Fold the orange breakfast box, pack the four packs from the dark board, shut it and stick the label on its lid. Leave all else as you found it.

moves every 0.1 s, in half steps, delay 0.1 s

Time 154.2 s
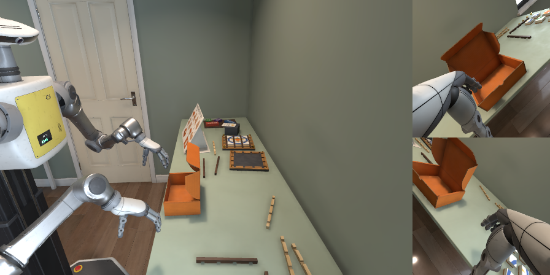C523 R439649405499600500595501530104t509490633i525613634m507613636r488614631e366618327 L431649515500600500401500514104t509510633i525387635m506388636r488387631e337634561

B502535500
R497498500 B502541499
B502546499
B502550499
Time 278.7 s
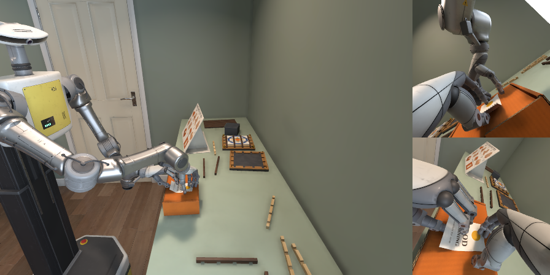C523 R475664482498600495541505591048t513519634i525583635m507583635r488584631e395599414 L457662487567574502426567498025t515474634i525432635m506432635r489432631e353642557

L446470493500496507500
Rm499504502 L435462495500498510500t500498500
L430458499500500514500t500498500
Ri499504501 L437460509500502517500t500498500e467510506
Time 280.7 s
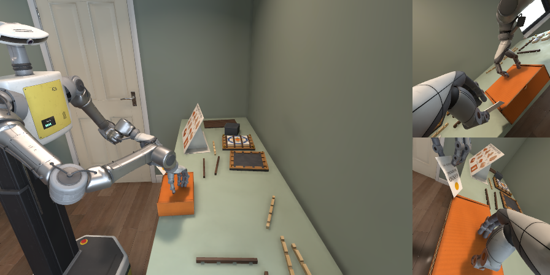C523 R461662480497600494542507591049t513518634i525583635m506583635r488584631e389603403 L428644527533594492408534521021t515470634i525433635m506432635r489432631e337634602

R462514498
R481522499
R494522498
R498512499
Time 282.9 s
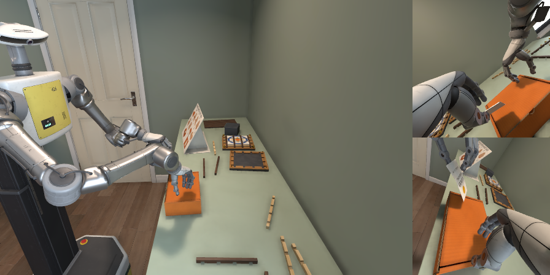C523 R472656465499600497552503585049t513518634i525583635m507583635r488584631e388599396 L447638512540592496409540510022t515471634i525433635m506432635r489432631e356637582

R532480427505518496500 L532506454499490494500e527504441
R521486453504512498500 L532504454500490493500e528502444
R511492478 L532506454500490493500e528500444
L534506453499490494500e529498442
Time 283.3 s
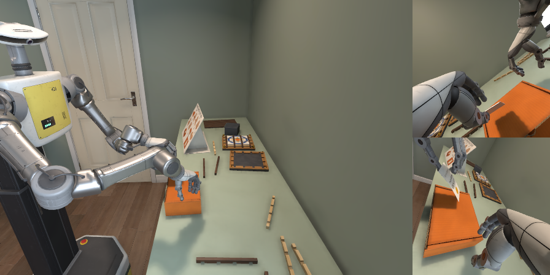C523 R477653455500600501560500580048t513518634i525583635m507583635r488584631e387598391 L454639502544590500410544503022t515471634i525433635m506432635r489432631e361638570

L532506454499490494500e533492450
R496498502 L534504453500490493500e543482460
L532504454500490493500e554474469
L531504456499490494500e556470473
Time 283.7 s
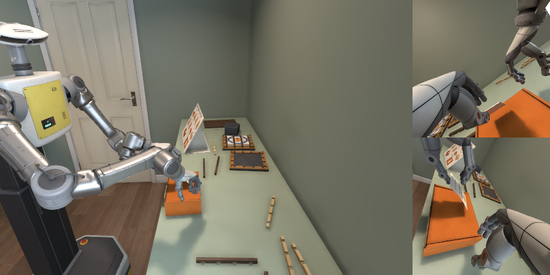C523 R477653454500600500560500580048t513518634i525583635m507583635r488584631e387598391 L462640492547588503412548497022t515471634i525433635m506432635r489432631e369635561

L529504459499492494500t500499500e548472470
L522502469498494496500e532480472
L510500485
hold
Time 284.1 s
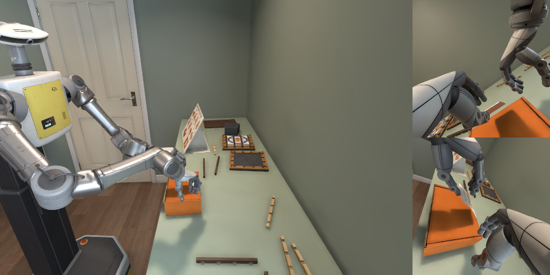C523 R477653454500600500560500580048t513518634i525583635m507583635r488584631e386598391 L467641485549587505414550492021t515470634i525433635m506432635r489432631e376631556

hold
hold
hold
hold
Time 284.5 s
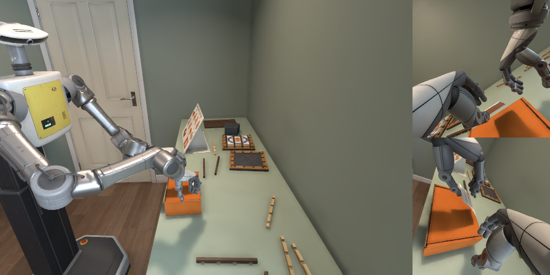C523 R477653454500600500560500580048t513518634i525583635m507583635r488584631e386598391 L466641486550587504414550492021t515470634i525433635m506432635r489432631e376631556

L499498504t500501500
hold
hold
hold
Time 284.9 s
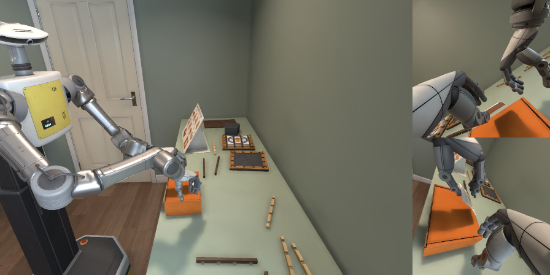C523 R477653454500600500560500580048t513518634i525583635m507583635r488584631e386598391 L467641486549587504414550492022t515470634i525433635m506432635r489432631e376631556

hold
hold
hold
L494514508500504500500
L491532513500506500500
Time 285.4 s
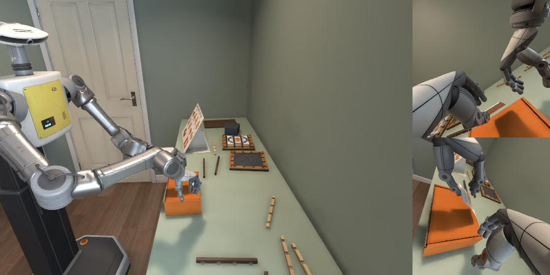C523 R477653454500600500560500580048t513518634i525583635m507583635r488584631e386598391 L467641486549587504414550492022t515471634i525433635m506432635r489432631e376631556

L488540514501506498500t500499500
L485536507500504497500
L483532503499502494500
R498498506 L480532501499500494500t500500501
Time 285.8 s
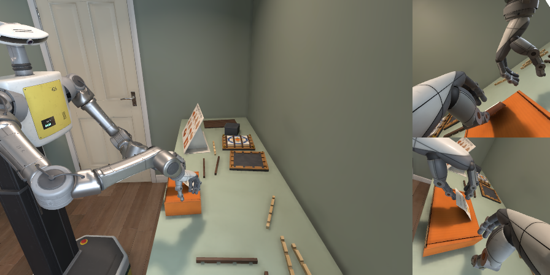C523 R477653455500600500560500580048t513518634i525583635m507583635r488584631e386598391 L465648488550586503414550496021t515470634i525433635m506432635r489432631e372633560

R496502529497494500500 L480530501500500493500
R496506558496486502500 L480530501500500490500e487506508
R494508589493480503500 L483528503500500486500
R494510601493478503500 L486528502500500486500
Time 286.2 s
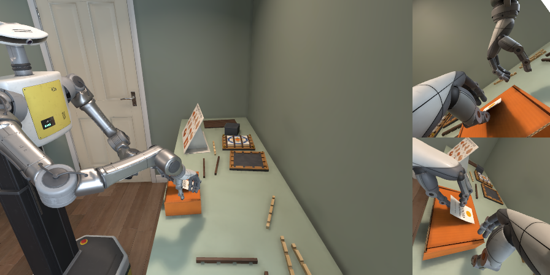C523 R477654460499600499556501583048t513518634i525583635m507583635r488584631e389598395 L461655487555584503417555496021t515470635i525433635m506432635r489432631e368635561

R494514599493478503500 L487526501500500486500t500500499
R494518581495482504500 L488524499500500486500
R494530550497488500500 L493514500
R497540522 Lt500501500
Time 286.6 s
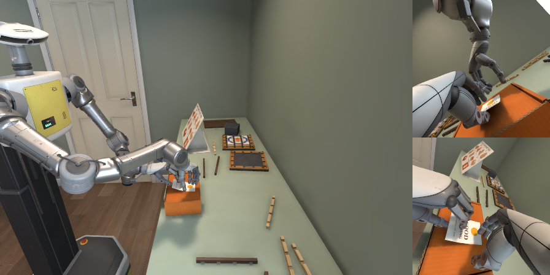C523 R476657478497600494543507590048t513518634i525583635m507583635r488584631e396597410 L459660488563577504423563496021t515470635i525433635m506432635r489432631e365637562

R497540505
R497528500500500500500
R496514499
hold
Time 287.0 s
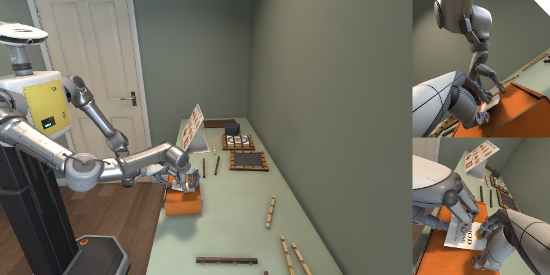C523 R476664482497600494541506591047t513518634i525581635m507582635r488584631e396599415 L459661488564576503424564496021t515470634i525433635m506432635r489432631e365637562

hold
Ri500503501m500502501
hold
hold
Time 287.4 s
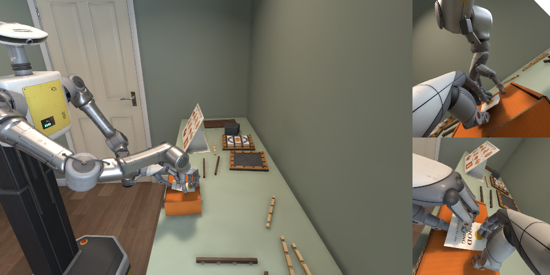C523 R476664482498600495541506591047t513518634i525581635m506582635r488584631e396599415 L459661488564577503424564496022t515470634i525433635m506432635r489432631e365637562

Ri500504501 L500498497
Rm500503502
hold
Ri500505500
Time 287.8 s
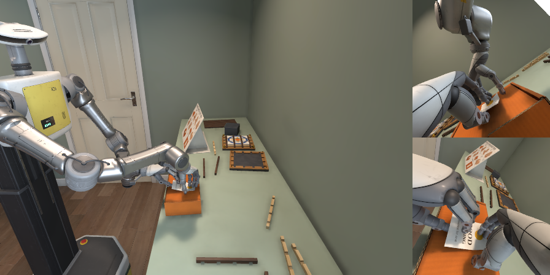C523 R476664482498600495541505591047t513518634i525581636m506582635r488584631e396599415 L459661487564577503424564496022t515471634i525433635m506432635r489432631e365637562

hold
Ri500505500m500503501
L496498499
Ri500504501m500504502 L490496500
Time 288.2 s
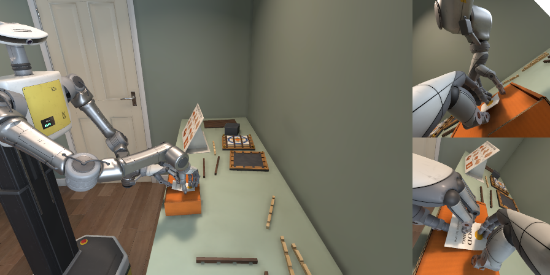C523 R476664482498600495541505591048t513518634i525583635m506582635r488584631e395599415 L459661487564577503424564496022t515470634i525433635m506432635r489432631e365637562

L484496498
L480496498
Rm500505502 L480498498t500499500
L483498500
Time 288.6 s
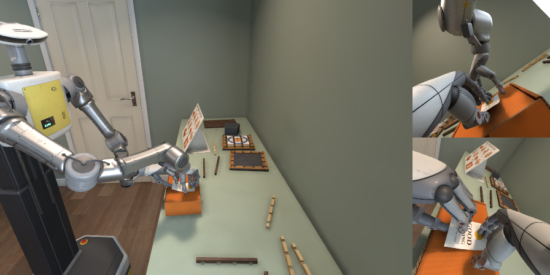C523 R476664482498600495541505591049t513518634i525584636m506583635r488584631e395599415 L456660487564577503424564496022t515470634i525433635m506432635r489432631e363638562

L488498499t500497500
L494498501
Ri500503500 Lt500498500
hold
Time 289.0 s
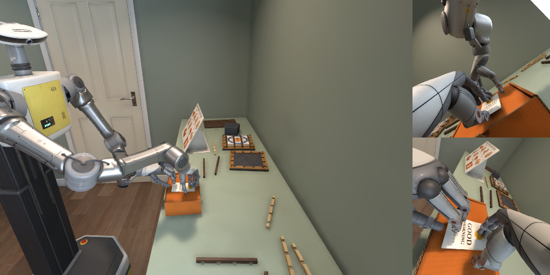C523 R476664482498600495541505591049t513518634i525584636m506583635r488584631e395599415 L454660486564577503424564496019t516467634i525433635m506432635r489432631e362638562

hold
hold
R497512498
R497508498i500502500m500505502 L496498499t500502500i500498500m500498500r500498500
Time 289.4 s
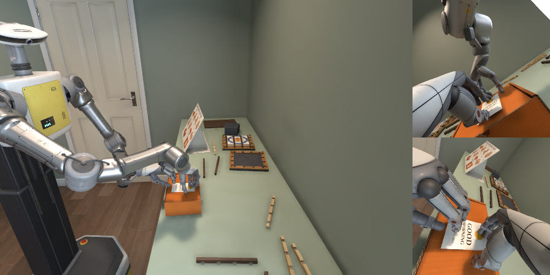C523 R476664482498600495541505591048t513518634i525583635m506582635r488584631e395599415 L454660487564577503424564496018t516467634i525433635m506432635r489432631e362638562

R497496498e507488500 L478486499500500503500t499505500i500495500m500495500r500495500
R495482497 L459472503500502507500t499508500i500492500m500492500r500492500
R485478497i500499500m500505501 L445458520500504514500t498510500i500490500m500490500r500490500e479506529
R472480498i500498500m500499499 L437452541499508522500t498510499i500489500m500489500r500489500e475504549
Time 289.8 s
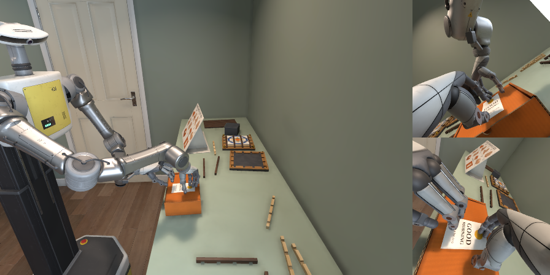C523 R476662481497600494541507591051t513518634i525585635m507587637r488584631e396598412 L449657487561579503421561497031t515473634i525426635m506426635r489425631e359640565

R458490497m500496499 L437454568500512524500t498511499i500489500m500489500r500489500e474498575
R451498497m500496499 L444462593501514523500t498511500i500489500m500489500r500489500e472488598
R462510498 L456470611502516521500i500492500e473472621
R481518499 L463476621503518520500e473458635
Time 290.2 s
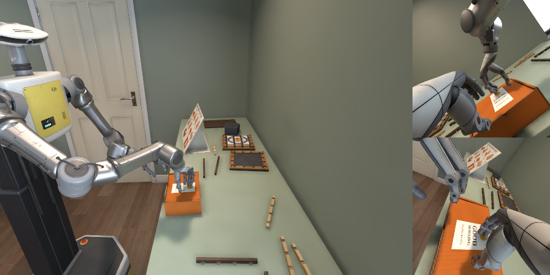C523 R468661480497600494541507591049t513518634i525583635m507583636r488584631e392600406 L437648502548588498413548504059t512487634i525412636m506411635r489411631e353637584

R493524500 L468482625502520518500e471444641
R497524500 L470484618503518517500e470432636
L476484593501514513500e477434609
L482488563501510508500
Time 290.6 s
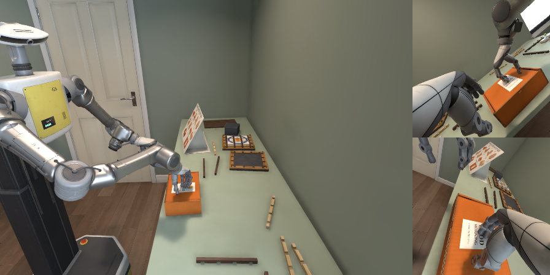C523 R467664481497600494541507591047t513518634i525582635m506581635r488584631e391602406 L431646523538592494409538515063t512489634i525409635m506409635r489409631e348628606

R498496496m500503501 L491496533501506506500
R495482497
R485476497
R473480496
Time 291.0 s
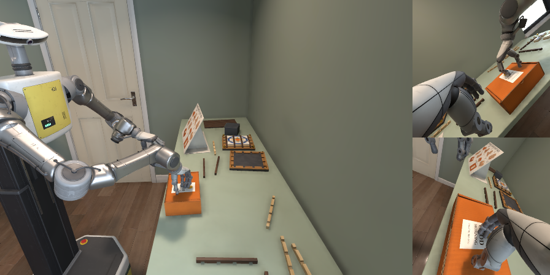C523 R466663481497600494541507591049t513518634i525583635m506583636r488584631e391602406 L429644532533594492408534520063t512489634i525409635m506409635r489409631e345621617

R456492496m500499500
R449498496
R461508497
R480518498
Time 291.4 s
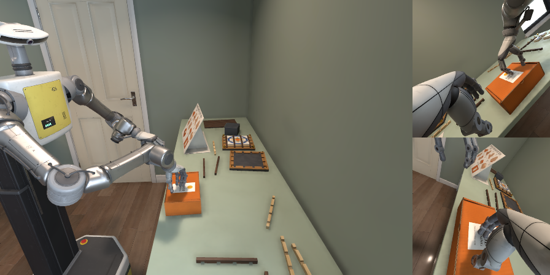C523 R459661480497600494541507591049t513518634i525583635m506583636r488584631e388603400 L428644532533594492408534520063t512489634i525409635m506409635r489409631e345621617

R491524499
R498522499
R498514499
hold
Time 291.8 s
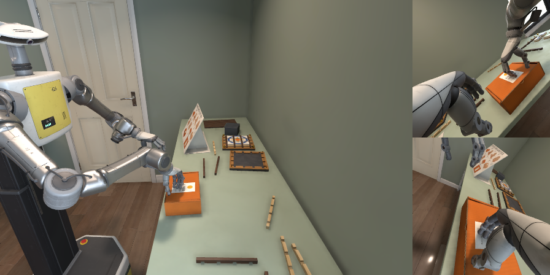C523 R457665480498600494541506591047t513518634i525582635m506581635r488584631e386605400 L428644532533594493408534520063t512489634i525409635m506409635r489409631e345621617

Rm500503501
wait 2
Rm500504501
R498506496t500499500i500503501m500505501r500501500
R498490496t499496499i501507500m500510501r500505500
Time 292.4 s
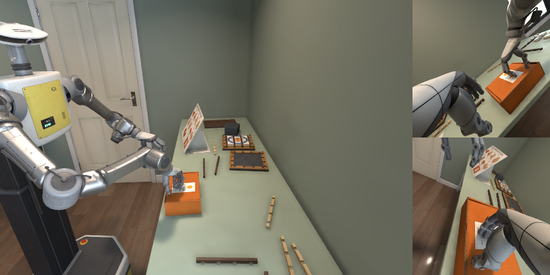C523 R457665480498600495541506591047t513518634i525582635m506581635r488584631e386606400 L428644532533594493408534520063t512489634i525409635m506409635r489409631e345621616

R498468496t499492499i501512500m500514501r500508500
R497448490497504500500t498490500i500512500m500514500r500510500
R491440479500508500500t499491500m500507500r500509500
R482450456501518498500m500501500
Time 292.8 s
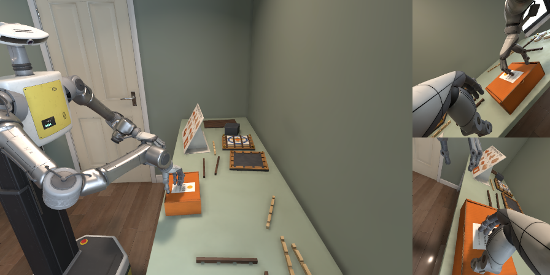C523 R457660479497600494542507590067t512511634i525594635m506595636r488592631e386603398 L429644532533594493408534520063t512489634i525409635m506409635r489409631e345621617

R475464431502528497500
R467476408504538498500
R463478393505546496500
R461478389505546496500
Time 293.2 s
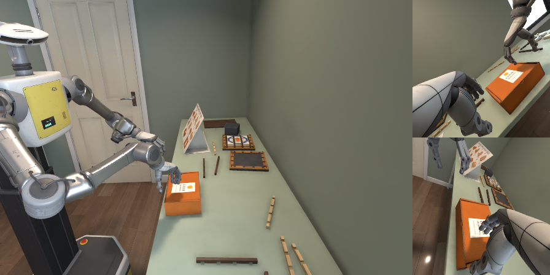C523 R452651467498600496558505581075t511506634i525597636m506597636r488597631e378604386 L429644532533594492408534520063t512489634i525409635m506409635r489409631e345621617

R464480396504544498500
R471484416503536500500
R480490442501526498500
R489496470
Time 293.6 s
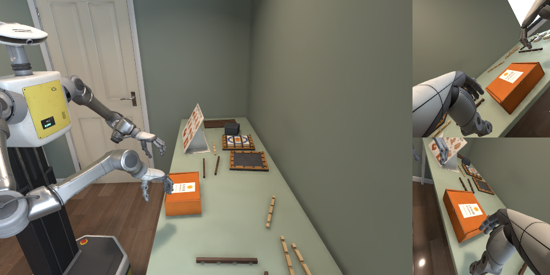C523 R446647447500600500580500560075t511506634i525597636m506597636r488597631e362606372 L428644532533594493408534520063t512489634i525409635m506409635r489409631e345621617

R495498489500504500500
hold
hold
hold
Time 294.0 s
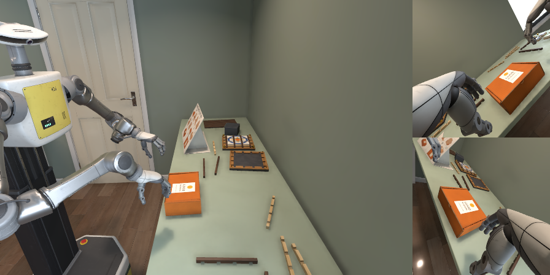C523 R445647443500600500583500556075t511506634i525597636m506597636r488597631e358606370 L429644532533594493408534520063t512489634i525409635m506409635r489409631e345621617

hold
hold
R498500499
hold
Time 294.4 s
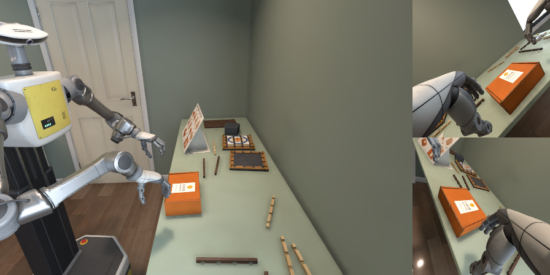C523 R444647442500600500583500556075t511506634i525597636m506597636r488597631e358606369 L429644532533594493408534520063t512489634i525409635m506409635r489409631e345621617

hold
hold
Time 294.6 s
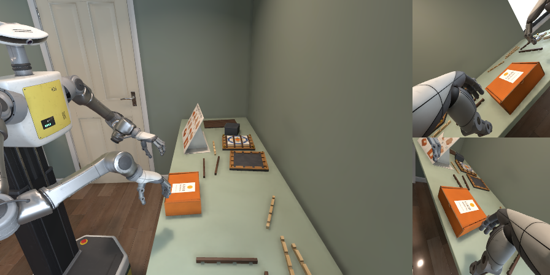C523 R445647442500600500583500556075t511506634i525597636m506597636r488597631e358606369 L429644532533594493408534520063t512489634i525409635m506409635r489409631e345621617

hold
R497498500
done
